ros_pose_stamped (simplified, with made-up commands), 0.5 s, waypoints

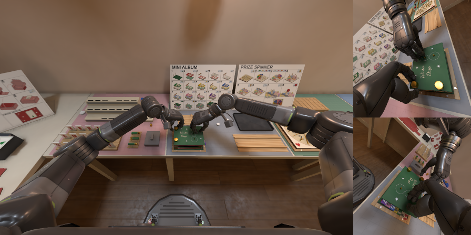R 455 -118 75, 1 0 -100, 0 100 0, 8, tips 15 35 124, 24 58 125, 6 59 125, -10 40 66, -22 39 59. L 473 5 78, 0 0 -100, -50 87 0, 26, tips 15 -26 124, 24 -67 125, 6 -68 125, -10 -40 66, -22 -39 59. Base. Head 0 47. Camera 84 -1 603, 66 0 -75, 0 -100 0
right_pose: {position: {x: 0.4550, y: -0.1178, z: 0.0752}, orientation: {x: 0.000, y: 1.000, z: -0.002, w: 0.003}}
right_gripper: {position: 0.0079}
right_thumb: {thumb_x: 0.0149, thumb_y: 0.0354, thumb_z: 0.1243}
right_index: {index_x: 0.0238, index_y: 0.0579, index_z: 0.1253}
right_middle: {middle_x: 0.0064, middle_y: 0.0586, middle_z: 0.1250}
right_ring: {ring_x: -0.0100, ring_y: 0.0399, ring_z: 0.0659}
right_little: {little_x: -0.0215, little_y: 0.0387, little_z: 0.0595}
left_pose: {position: {x: 0.4729, y: 0.0047, z: 0.0780}, orientation: {x: -0.258, y: 0.966, z: 0.000, w: 0.000}}
left_gripper: {position: 0.0262}
left_thumb: {thumb_x: 0.0154, thumb_y: -0.0262, thumb_z: 0.1239}
left_index: {index_x: 0.0237, index_y: -0.0669, index_z: 0.1253}
left_middle: {middle_x: 0.0060, middle_y: -0.0679, middle_z: 0.1248}
left_ring: {ring_x: -0.0098, ring_y: -0.0403, ring_z: 0.0659}
left_little: {little_x: -0.0216, little_y: -0.0386, little_z: 0.0594}
base: {forward: 0.0000, left: 0.0000, turn_left: 0.000}
head: {pan: 0.002, tilt: 0.820}

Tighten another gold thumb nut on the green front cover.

right_pose: {position: {x: 0.4537, y: -0.1181, z: 0.0701}, orientation: {x: 0.000, y: 1.000, z: -0.002, w: 0.001}}
right_gripper: {position: 0.0106}
right_thumb: {thumb_x: 0.0150, thumb_y: 0.0334, thumb_z: 0.1247}
right_index: {index_x: 0.0243, index_y: 0.0590, index_z: 0.1253}
right_middle: {middle_x: 0.0064, middle_y: 0.0587, middle_z: 0.1251}
right_little: {little_x: -0.0211, little_y: 0.0388, little_z: 0.0594}
left_pose: {position: {x: 0.4737, y: 0.0053, z: 0.0770}, orientation: {x: -0.258, y: 0.966, z: 0.001, w: 0.000}}
left_gripper: {position: 0.0098}
left_thumb: {thumb_x: 0.0154, thumb_y: -0.0362, thumb_z: 0.1239}
left_index: {index_x: 0.0237, index_y: -0.0619, index_z: 0.1253}
left_middle: {middle_x: 0.0060, middle_y: -0.0594, middle_z: 0.1248}
left_ring: {ring_x: -0.0098, ring_y: -0.0407, ring_z: 0.0658}
left_little: {little_x: -0.0214, little_y: -0.0386, little_z: 0.0595}
base: {forward: -0.0002, left: 0.0001, turn_left: 0.000}
